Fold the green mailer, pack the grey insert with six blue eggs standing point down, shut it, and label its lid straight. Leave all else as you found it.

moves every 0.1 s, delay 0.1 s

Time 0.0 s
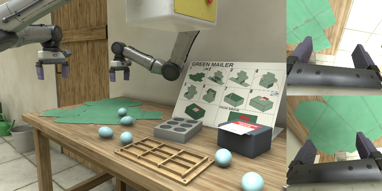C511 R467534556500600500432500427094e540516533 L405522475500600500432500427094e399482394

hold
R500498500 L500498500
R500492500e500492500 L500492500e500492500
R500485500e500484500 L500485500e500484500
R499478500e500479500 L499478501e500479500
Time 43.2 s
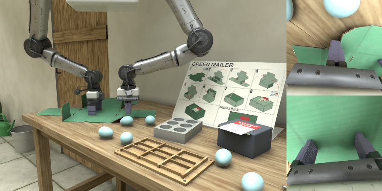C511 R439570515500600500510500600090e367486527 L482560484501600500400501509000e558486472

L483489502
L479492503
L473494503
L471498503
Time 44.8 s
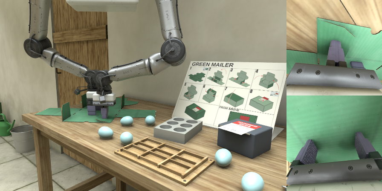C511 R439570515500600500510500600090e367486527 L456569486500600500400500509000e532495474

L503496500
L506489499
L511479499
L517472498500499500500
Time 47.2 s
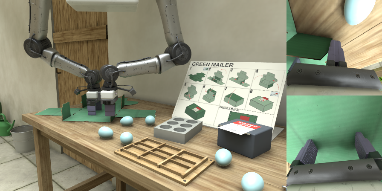C511 R439570515500600500510500600090e367486527 L465561472500600500491500400000e540497497

L502488510
L502487512
L502486515
L502485518
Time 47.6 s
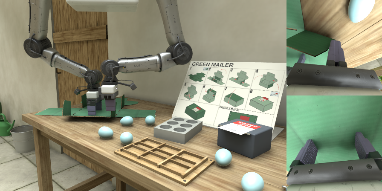C511 R439570515500600500510500600090e367486527 L465556475500600499491499400000e542496500

L502485521
L502487523
L503490525
L503492527
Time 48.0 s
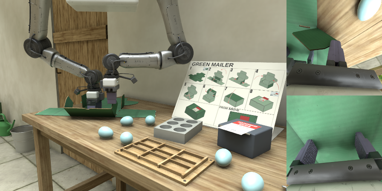C511 R439570515500600500510500600090e367486527 L466550483500600499491499400000e544495505

L503495527
L503499527
L503502526
L503504524
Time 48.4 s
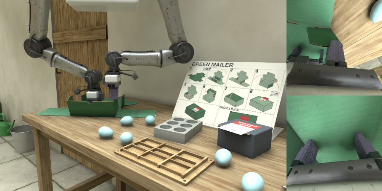C511 R439570515500600500510500600090e367486527 L467548494500600500491500400000e546494511

L502504519
L502504513
hold
hold
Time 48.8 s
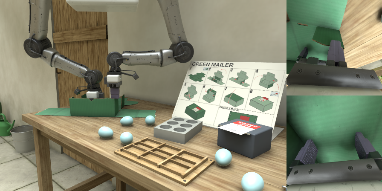C511 R439570515500600500510500600090e367486527 L467549499500600500491500400000e547493514

hold
L502498500
L502493500
L502487503
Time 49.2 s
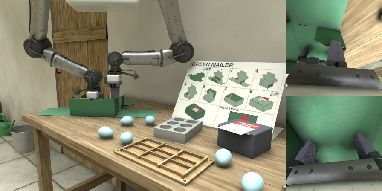C511 R439570515500600500510500600090e367486527 L467547499500600500491500400000e547493514

L501483509
L502487520
L503493527e505495512
L503498525
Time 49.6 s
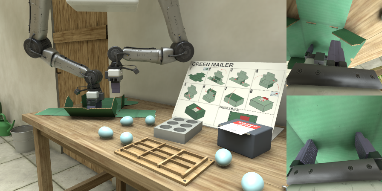C511 R439570515500600500510500600090e367486527 L468542507500600500491500400000e549492518

L502500517
L502501510
hold
hold
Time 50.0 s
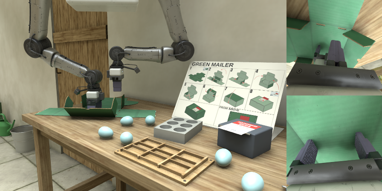C511 R439570515500600500510500600090e367486527 L468542512500600500491500400000e550491521

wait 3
Le501503488
Le502505475
L501500499e502506470
Le501505471
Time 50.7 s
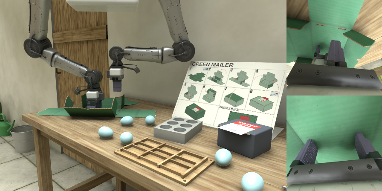C511 R439570515500600500510500600090e367486527 L468542512500600500491500400000e550492512

Le500503475
hold
hold
hold
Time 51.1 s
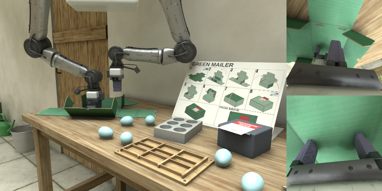C511 R439570515500600500510500600090e367486527 L468542512500600500491500400000e550493506

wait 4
L501500501
L501502508e499501500
L501505524500500499500e497501504
L502507544e494501511
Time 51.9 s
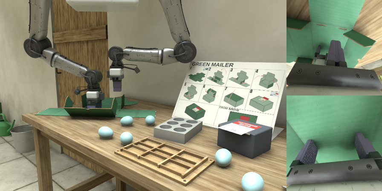C511 R439570515500600500510500600090e367486527 L468543514500600500491500400000e549494507

L504507562501499499500e493501516
L506505570e491501517
L508502566500500500500e491500516
L509500555499501501500e493499514
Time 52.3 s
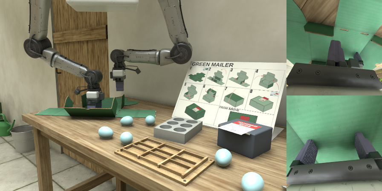C511 R439570515500600500510500600090e367486527 L470545541501600501491501400000e546494514

L507499537e496500510
L504499518e498500505
hold
hold
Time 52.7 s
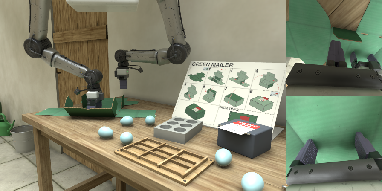C511 R439570515500600500510500600090e367486527 L472545554500600500491500400000e545494517

hold
hold
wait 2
L502500500
hold
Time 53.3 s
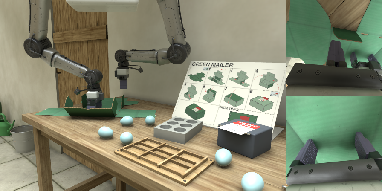C511 R439570515500600500510500600090e367486527 L473545554500600500491500400000e545494516

hold
hold
L501504504
L501510509
L501518513500500501500
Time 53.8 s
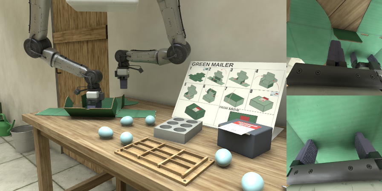C511 R439570515500600500510500600090e367486527 L473546555500600500491500400000e545493517

L501524513
L502527507
L501527501501500500500
L500523496
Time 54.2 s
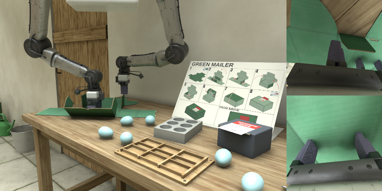C511 R439570515500600500510500600090e367486527 L473557559500600500491500400000e542494519

L500517495e495503493
L501510494
L501503494
L500496495
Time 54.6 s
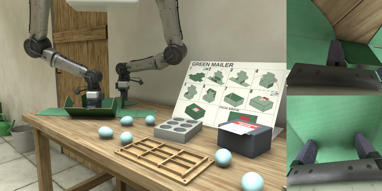C511 R439570515500600500510500600090e367486527 L473563557500600501491501400000e541495517

L500493494
L500490492
L500488491
L500487489
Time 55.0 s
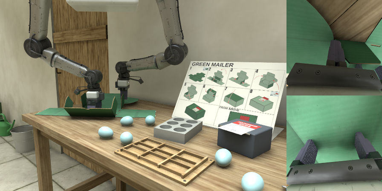C511 R439570515500600500510500600090e367486527 L473560555500600501491501400000e543494516

L500486486
L499485483500500500500
L499486482501500500500
L499488481504500500500
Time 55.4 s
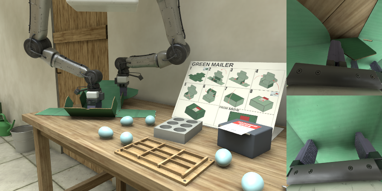C511 R439570515500600500510500600090e367486527 L472553550500600503490503400000e545494513

L499489480507500499500e505501483
L499491479509500499500e504501481
L499493479509500499500e504501481
L499495479510500499500
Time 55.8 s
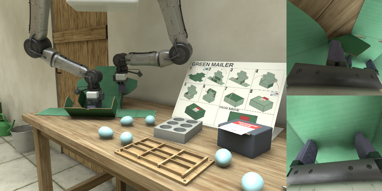C511 R439570515500600500510500600090e367486527 L471549543501599514490514401000e547494506

L499497479510500499500
L499499479510500499500
L499501479510500499500
L499503479510499499500
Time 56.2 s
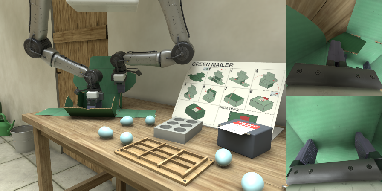C511 R439570515500600500510500600090e367486527 L470547534503595532491532406000e548494498

L500504480509499499500
L500506483507500500500
L500507487504500500500
L501507492502500499500
